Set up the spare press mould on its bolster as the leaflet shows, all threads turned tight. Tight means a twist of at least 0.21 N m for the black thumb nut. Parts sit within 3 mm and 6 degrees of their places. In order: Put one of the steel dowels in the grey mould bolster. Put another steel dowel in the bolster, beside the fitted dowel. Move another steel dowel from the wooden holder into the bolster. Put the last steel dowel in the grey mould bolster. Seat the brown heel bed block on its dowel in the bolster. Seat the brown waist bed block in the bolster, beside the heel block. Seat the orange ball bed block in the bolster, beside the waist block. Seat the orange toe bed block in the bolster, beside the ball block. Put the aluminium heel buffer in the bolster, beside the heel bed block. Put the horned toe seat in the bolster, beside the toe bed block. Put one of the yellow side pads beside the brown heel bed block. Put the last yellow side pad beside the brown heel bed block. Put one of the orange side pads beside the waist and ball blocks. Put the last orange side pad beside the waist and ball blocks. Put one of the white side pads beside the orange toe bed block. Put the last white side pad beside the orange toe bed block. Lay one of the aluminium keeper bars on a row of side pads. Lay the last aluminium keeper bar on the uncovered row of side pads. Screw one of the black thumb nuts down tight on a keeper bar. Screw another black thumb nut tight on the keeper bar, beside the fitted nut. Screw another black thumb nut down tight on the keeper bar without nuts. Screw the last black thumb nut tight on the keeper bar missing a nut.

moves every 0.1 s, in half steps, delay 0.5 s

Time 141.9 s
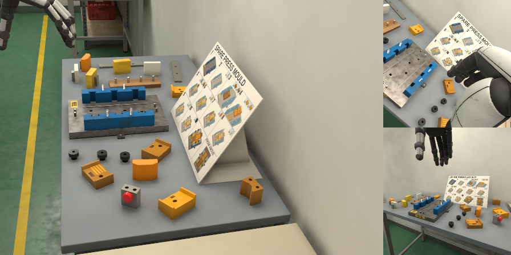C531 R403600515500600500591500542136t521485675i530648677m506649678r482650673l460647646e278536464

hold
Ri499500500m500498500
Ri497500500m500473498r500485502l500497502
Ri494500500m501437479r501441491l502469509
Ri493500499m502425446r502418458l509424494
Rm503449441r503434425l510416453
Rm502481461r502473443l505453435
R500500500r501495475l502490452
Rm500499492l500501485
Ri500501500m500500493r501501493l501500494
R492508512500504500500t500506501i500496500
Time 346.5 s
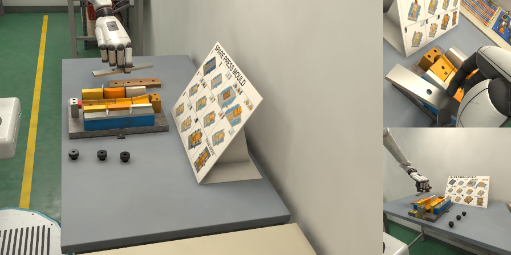C531 R444657595505600501535499406014t524542655i525588656m509564588r486561580l469559573e355554556

R498498498
hold
hold
hold
R498500498
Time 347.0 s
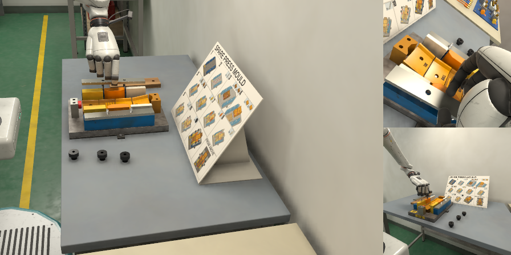C531 R440663589504600499526498403013t524542655i525588656m509564588r485561580l469559573e357554557

hold
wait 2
R500498498504502496500
R498498498506502492500
R498498498504502494500
R498500498
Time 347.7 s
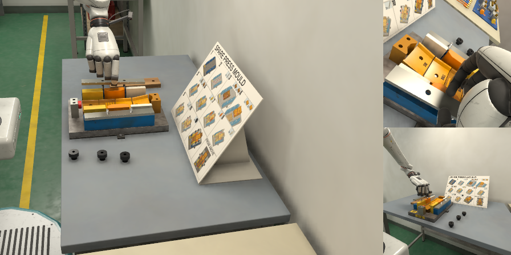C531 R440663589504600499526498403013t525542655i525588657m509564588r485561580l469559573e357554558

R500506498
R500512498
R498508498
hold
hold
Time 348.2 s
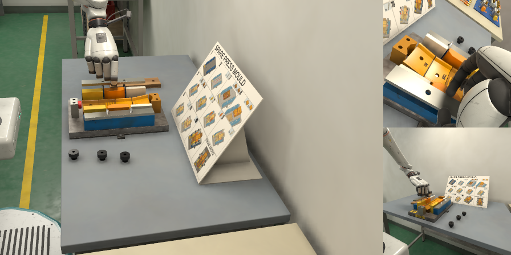C531 R440664589507600502525500403013t525542655i525588657m509564588r485561580l469559573e356554556

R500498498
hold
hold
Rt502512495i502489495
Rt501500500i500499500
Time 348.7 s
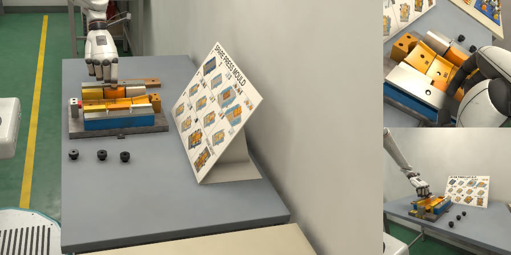C531 R440666589507600502524500403013t525542655i525588657m509564588r485561580l469559573e356554557

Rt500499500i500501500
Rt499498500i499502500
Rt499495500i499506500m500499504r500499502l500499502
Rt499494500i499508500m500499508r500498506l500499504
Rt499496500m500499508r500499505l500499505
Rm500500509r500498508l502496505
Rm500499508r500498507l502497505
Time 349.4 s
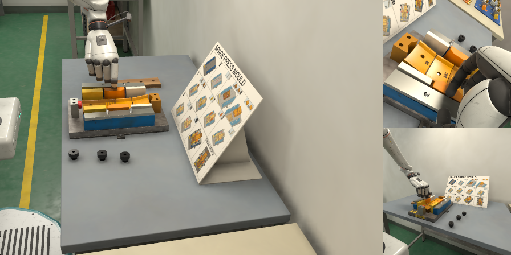C531 R440666589507600502524500403014t525541655i526588657m509564588r485561580l469559573e356554557

Rm500499506r500499507l501499505
R498490498t500501500r500500503l500501504
R498476498m500500502r500500502l500500502
R500466498l501500501
R500462498
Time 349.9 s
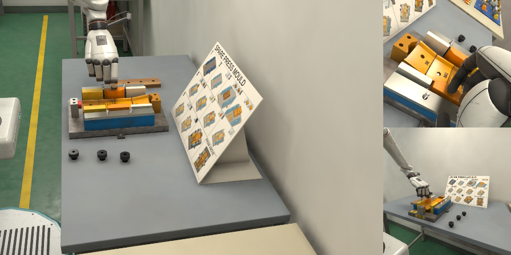C531 R440666589507600502524500403024t524535655i524597657m509563600r486558589l469555579e356554557

R500470498
hold
hold
hold
R498498498
